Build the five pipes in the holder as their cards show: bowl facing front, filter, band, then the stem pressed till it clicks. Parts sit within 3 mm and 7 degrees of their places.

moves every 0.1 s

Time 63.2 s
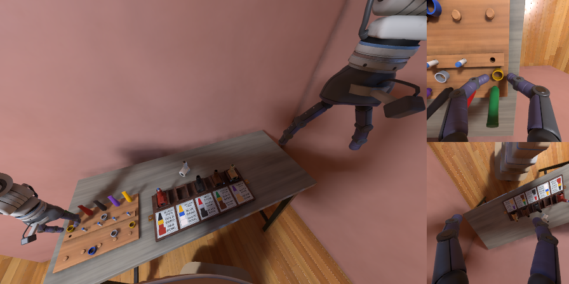C543 R557556308500600500400500510126t500426646i500574647e591484261 L360659296500600500407500462030t500523646i500477646e361550256 E506543

L501508498t500495500
L501504499t500495500i500504500
L501501499t500495500i500505500
L501499499501501500500t500495500
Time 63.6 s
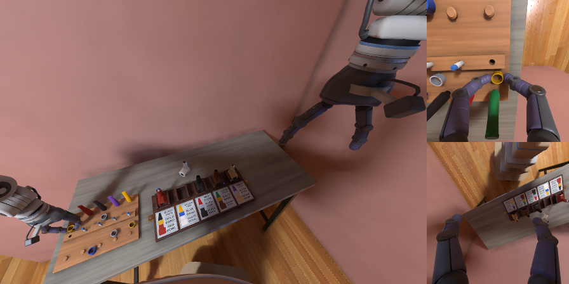C543 R557556308500600500400500510126t500426646i500574647e591484261 L360661295500600500407500462020t500518646i500481647e362551258 E506543

Lt500499500i500501500
L501498499500501500500t500497498i500505498
L501495499t500493497i500510496
L501491499t500491496i500513495
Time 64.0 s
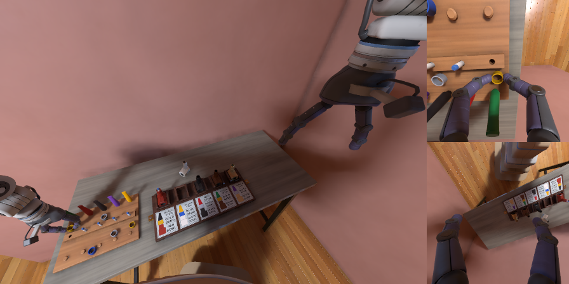C543 R557556308500600500400500510126t500426646i500574647e591484261 L360661295500600500407500463018t500517646i500482646e362551257 E506543

L501487499t500492497
L502485499
L510482502500502500500
L521481507500505500500
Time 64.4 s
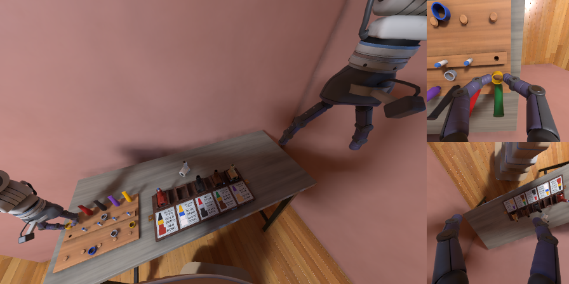C543 R558556308500600500400500510126t500426646i500574647e591484261 L363654297500600500406500466017t500516645i500482646e361549254 E506543

L534482512500509500500
L545484515500512500500
L551486517500513500500
L551486518500513500500
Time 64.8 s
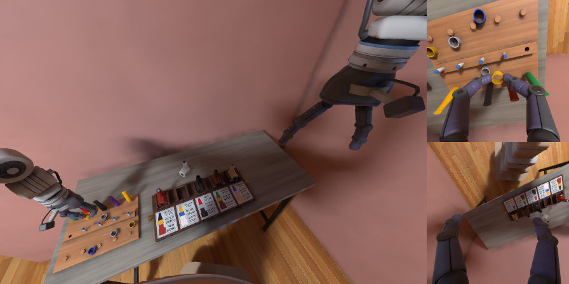C543 R558556308500600500400500510126t500426646i500574647e591484261 L382648304500600501402500483017t500516645i500482646e363548261 E506543

L551486518499514500500
L551486517499514500500
L550486517500513499500e521494539
L550486517500513499500e524492538
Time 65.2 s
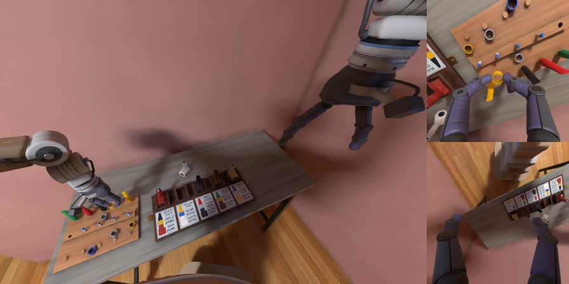C543 R557556308500600500400500509126t500426646i500574647e591484261 L404642312500600500400500504017t500516645i500482646e370547276 E506543

L550485517500513500500
L550486517500513500500
L551486518500513499500
L549486517500513499500
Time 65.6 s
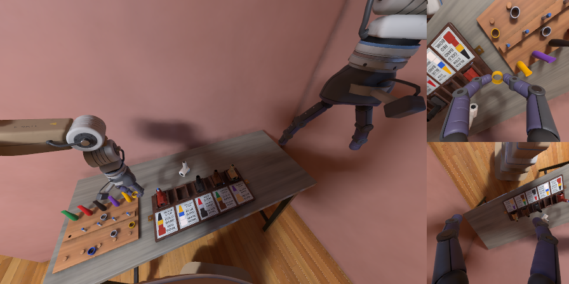C543 R557556307500600500400500510126t500426646i500574647e591484260 L425637320500600500403500523017t500516645i500482646e383545292 E506543

L548487516500513500500e540490530
L543490514500511500500e539490525
L531496510500508500500
L519501506501505499500
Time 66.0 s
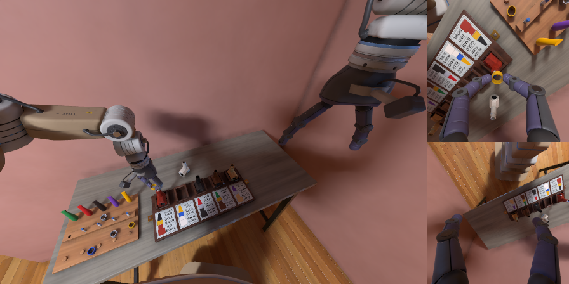C543 R557556307500600500400500510126t500426646i500574647e590484260 L440634326500600500407500537017t500516645i500482646e398542303 E506543

L509501502
hold
L500499498500500500500
hold
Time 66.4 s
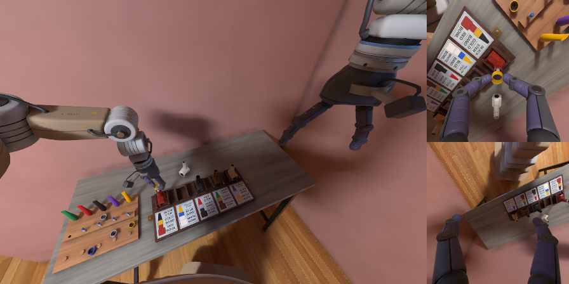C543 R557556307500600500400500510126t500426646i500574647e591484260 L442635327500600500408500538017t500516645i500482646e400542304 E506543

L500498499
L500498499
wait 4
L500499499
hold
hold
L500498498
hold
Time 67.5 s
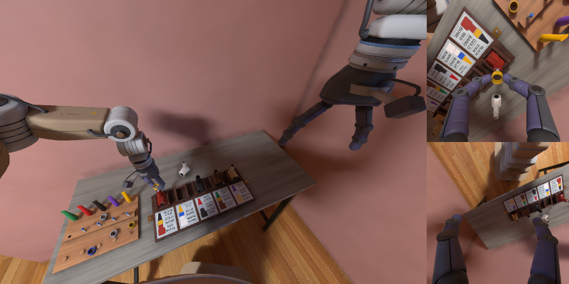C543 R557556307500600500400500510126t500426646i500574647e591484260 L442635327500600500408500538017t500516645i500482646e399542304 E506543

L500499499
L500505499
L499510499
L499510498
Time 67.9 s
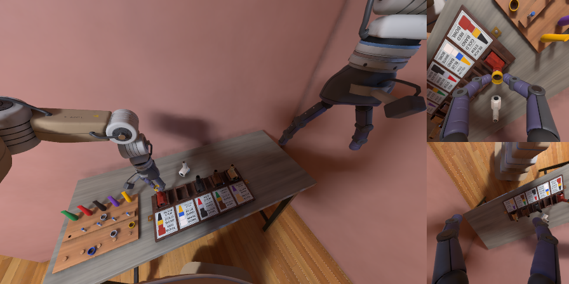C543 R557556307500600500400500510126t500426646i500574647e591484260 L442637327500600500408500538017t500516645i500482646e400544304 E506543

L500507498
L501507499
L501508499
L500507498
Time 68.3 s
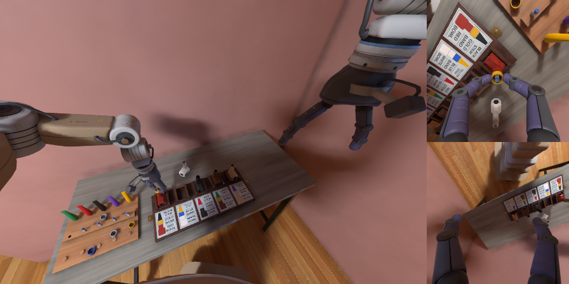C543 R557556307500600500400500510126t500426646i500574647e591484260 L442642327500600500408500538017t500516645i500482646e400546304 E506543

L500505499
hold
hold
hold
Lt500496499i500506498
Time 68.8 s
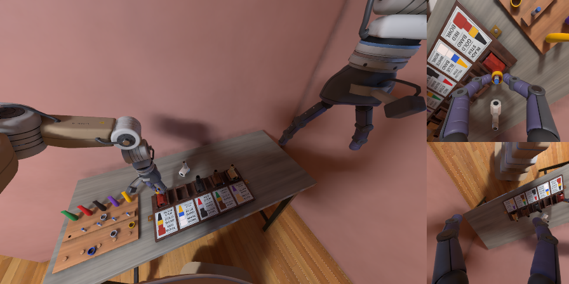C543 R557556307500600500400500510126t500426646i500574647e591484260 L441643327500600500408500538017t500516645i500482646e400547304 E506543

L500498498500501500500t500501500i500501500
Lt500502500i500498500
L501499499500501500500t500504500i500496500
L501498499t500509500i500491500
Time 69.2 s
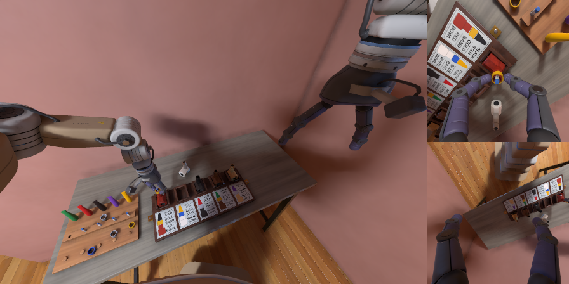C543 R557556307500600500400500510126t500426646i500574647e591484260 L441643327500600500408500540022t500519646i500480646e400547304 E506543

L500496499500501500500t500509500
L500490499
L498484498500501500500
L490480496500505500500
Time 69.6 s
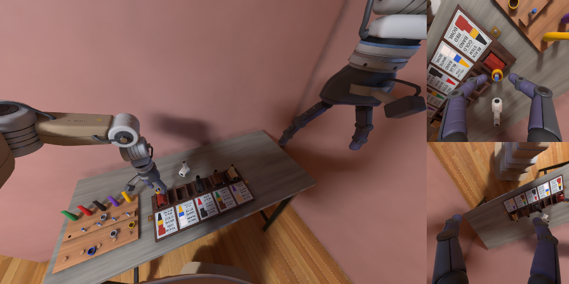C543 R557556307500600500400500510126t500426646i500574647e591484260 L441640326501600500409501541038t500528646i500473646e399545303 E506543

L479480494500511500500
L465488492500515500500
L454498490500517501500
L451503489500517501500e470497477
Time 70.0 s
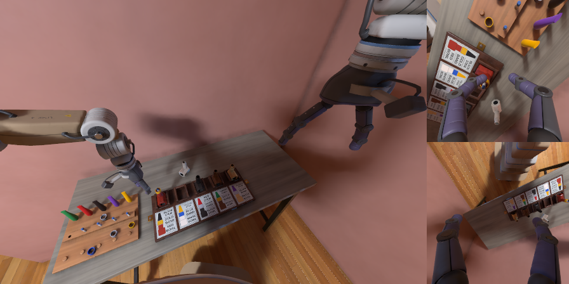C543 R557556307500600500400500510126t500426646i500574647e591484260 L427635324500600500419500559039t500528646i500472646e387542296 E506543

L451503489500517500500
L452503490500517500500
L451503489500518501500
L451503489500518501500
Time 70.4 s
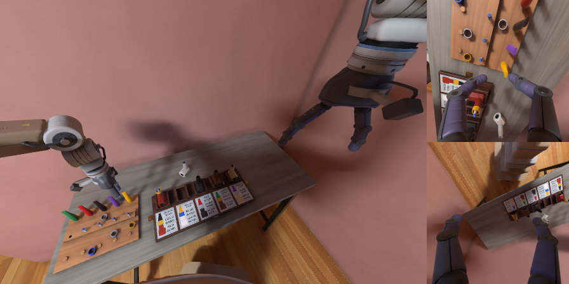C543 R557557307500600500400500510126t500426646i500574647e591484261 L405638319500600500437500578039t500528646i500472646e374542283 E506543

L453503490500517500500
L457502490500516501500
L463501491501514501500
L476501494501510501500
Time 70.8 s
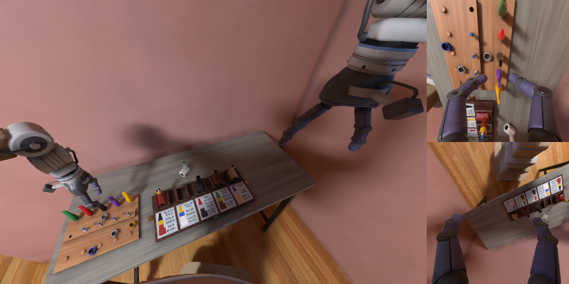C543 R557557307500600500400500510126t500426646i500574647e592484261 L386639315501600500457500590039t500528646i500472646e367544272 E506543

L486500496500506501500
L494499497
hold
hold
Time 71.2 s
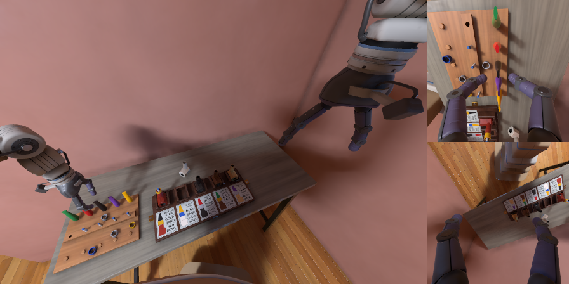C543 R557557308500600500400500510126t500426646i500574647e591484261 L382640314500600500462500593039t500528646i500472646e366544270 E506543

hold
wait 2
L502498500
hold
hold
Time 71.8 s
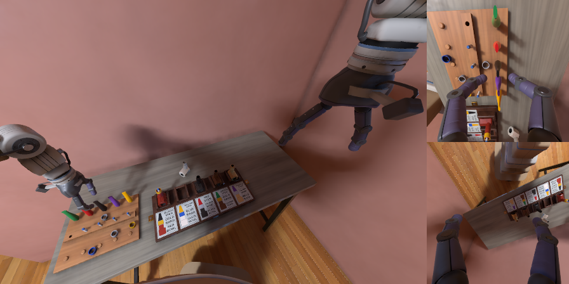C543 R557557308500600500400500510126t500426646i500574647e591484261 L382640315500600500462500593039t500528646i500472646e366544270 E506543

hold
L501505499t500496500i500504500
L501512499
L500518498t500496500i500504500
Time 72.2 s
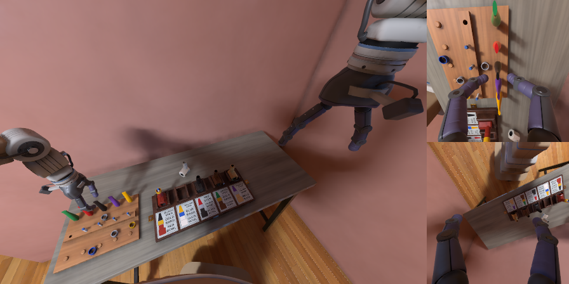C543 R557557308500600500400500510126t500426646i500574647e591484261 L382643315500600500462500593034t500525646i500475646e367545272 E506543

L500520499t500496500i500504500
L501519499t500496500i500504500
L501518498t500496500i500504500
L501512498t500496500i500504500
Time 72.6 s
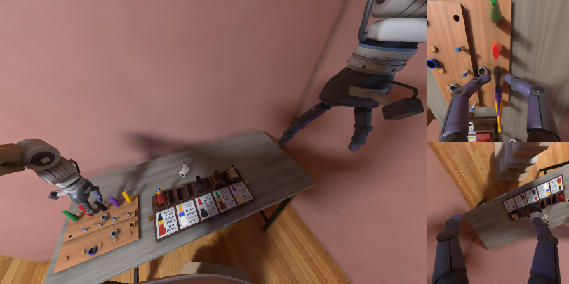C543 R557557307500600500400500510126t500426646i500574647e591484261 L382653315500600499462500592023t500520646i500480646e369548274 E506543

L501507499t500496500i500504500
L501502499t500496500i500504500
Lt500496500i500504500
Lt500496500i500504500
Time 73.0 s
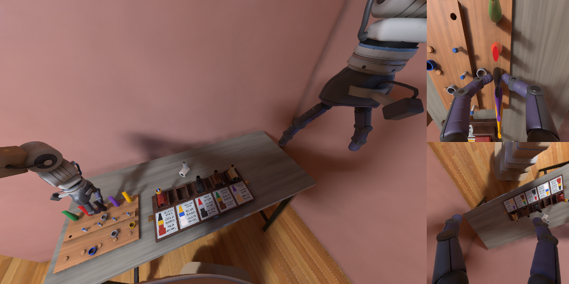C543 R557557307500600500400500510126t500426646i500574647e591484261 L382654315500600500462500593014t500515646i500484646e369549275 E506543

L501497499500499500500t500496500i500504500
L501492499t500499500i500503499
L501486499t500495498i500510496
L501481498t500491495i500515493
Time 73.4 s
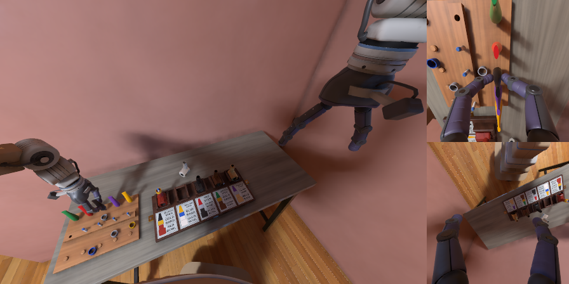C543 R557557307500600500400500510126t500426646i500574647e591484261 L382651315500600500461500592012t500514646i500486646e368548274 E506543

L503477498t500490495i500515493
L511476496t500489496i500515494
L522477494500500500500t500490496
L536480492
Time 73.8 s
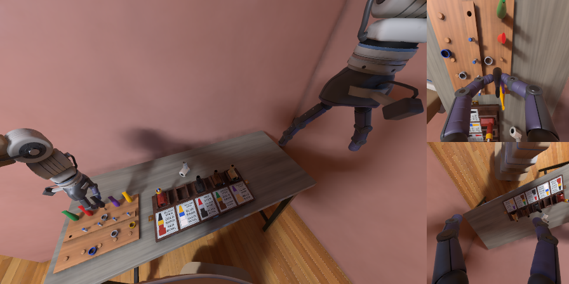C543 R557557308500600500400500510126t500426646i500574647e592484261 L389641313500600500461499592011t500513645i500486646e367545271 E506543

L546483491
L550484495e514491523
L552485498e520489530
L551485503
